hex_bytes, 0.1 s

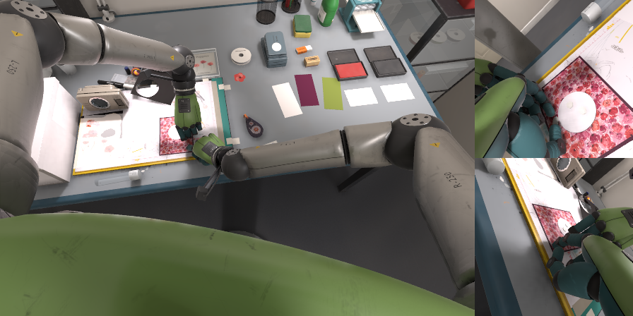R -95 679 293, -4 98 18, -75 -15 65, 0, tips 32 78 94, 29 110 121, 6 40 64, -10 38 59, -22 37 55. L -162 677 391, 0 100 0, -4 0 100, 4, tips 17 -33 106, 18 -61 108, 6 -44 74, -10 -40 66, -21 -39 60. Camera 681, 0 92 40, 100 0 0

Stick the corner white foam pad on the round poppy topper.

800800800800800800FFF80080080080080080080080080080080080080080080081480F80C8008017D1F41800800800800800800800800800800800800800800800
